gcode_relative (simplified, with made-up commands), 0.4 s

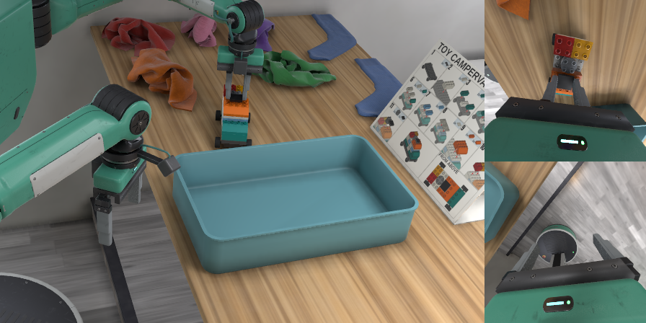R 505 -204 226, 0 0 -100, 0 -100 0, 110. L 526 465 121, 1 -2 -100, 95 30 0, 31. Base. Camera 891 -1080 1025, -17 80 -57, 96 27 10

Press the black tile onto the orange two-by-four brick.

T1 G91 G1 X-0.3 Y-0.5 Z0.0
T2 G91 G1 X0.8 Y1.4 Z-6.7 A0.0 B0.0 C0.0 S20.7
